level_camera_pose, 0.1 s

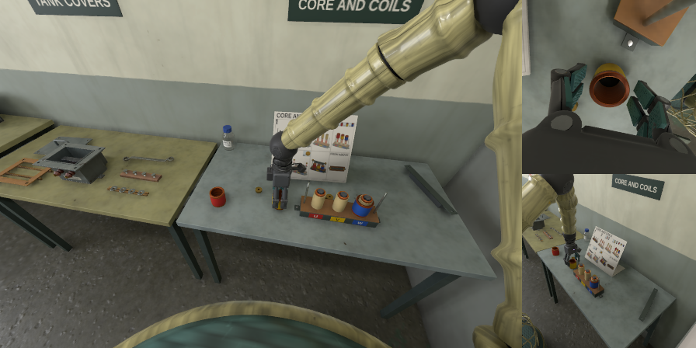R 69 590 508, 0 100 0, -6 0 -100, 79. Base. Camera 641, 0 68 73, 100 0 0
R517647377500600500494500400079 B500500500

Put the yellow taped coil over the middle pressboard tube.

R517647377500600500494500400052
